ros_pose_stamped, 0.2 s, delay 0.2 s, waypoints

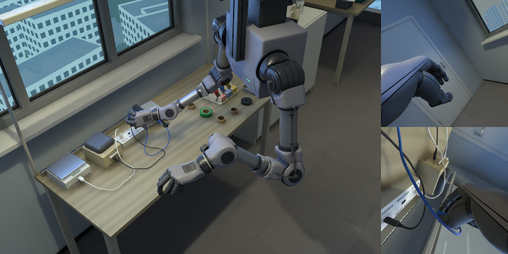R 465 -465 152, 52 -82 -23, 85 53 2, 9, tips 14 35 125, 21 58 126, 5 59 125, -12 42 57, -28 39 51. L 495 311 407, 51 -1 -86, -86 -1 -51, 29, tips 15 -25 124, 22 -69 125, 5 -69 125, -11 -40 66, -27 -38 59. Base. Camera 693 1142 1339, -25 -74 -62, -93 36 -4
right_pose: {position: {x: 0.4653, y: -0.4647, z: 0.1517}, orientation: {x: 0.384, y: 0.682, z: -0.295, w: 0.548}}
right_gripper: {position: 0.0087}
right_thumb: {thumb_x: 0.0142, thumb_y: 0.0349, thumb_z: 0.1246}
right_index: {index_x: 0.0214, index_y: 0.0582, index_z: 0.1259}
right_middle: {middle_x: 0.0050, middle_y: 0.0588, middle_z: 0.1248}
right_ring: {ring_x: -0.0117, ring_y: 0.0421, ring_z: 0.0566}
right_little: {little_x: -0.0275, little_y: 0.0392, little_z: 0.0512}
left_pose: {position: {x: 0.4954, y: 0.3111, z: 0.4070}, orientation: {x: -0.684, y: 0.680, z: -0.191, w: 0.185}}
left_gripper: {position: 0.0288}
left_thumb: {thumb_x: 0.0149, thumb_y: -0.0248, thumb_z: 0.1242}
left_index: {index_x: 0.0224, index_y: -0.0687, index_z: 0.1253}
left_middle: {middle_x: 0.0050, middle_y: -0.0686, middle_z: 0.1253}
left_ring: {ring_x: -0.0113, ring_y: -0.0399, ring_z: 0.0658}
left_little: {little_x: -0.0271, little_y: -0.0379, little_z: 0.0595}
base: {forward: 0.0000, left: 0.0000, turn_left: 0.000}

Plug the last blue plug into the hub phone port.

right_pose: {position: {x: 0.4813, y: -0.4934, z: 0.1364}, orientation: {x: 0.387, y: 0.681, z: -0.294, w: 0.548}}
right_gripper: {position: 0.0000}
right_thumb: {thumb_x: 0.0202, thumb_y: 0.0729, thumb_z: 0.1056}
right_index: {index_x: 0.0194, index_y: 0.0358, index_z: 0.1166}
right_middle: {middle_x: 0.0050, middle_y: 0.0418, middle_z: 0.1168}
right_ring: {ring_x: -0.0116, ring_y: 0.0426, ring_z: 0.0560}
right_little: {little_x: -0.0275, little_y: 0.0402, little_z: 0.0512}
left_pose: {position: {x: 0.4960, y: 0.3114, z: 0.4074}, orientation: {x: -0.684, y: 0.680, z: -0.191, w: 0.185}}
left_gripper: {position: 0.0281}
left_thumb: {thumb_x: 0.0149, thumb_y: -0.0246, thumb_z: 0.1243}
left_index: {index_x: 0.0224, index_y: -0.0689, index_z: 0.1251}
left_middle: {middle_x: 0.0050, middle_y: -0.0688, middle_z: 0.1253}
left_ring: {ring_x: -0.0116, ring_y: -0.0400, ring_z: 0.0656}
left_little: {little_x: -0.0273, little_y: -0.0375, little_z: 0.0592}
base: {forward: 0.0000, left: 0.0005, turn_left: 0.000}
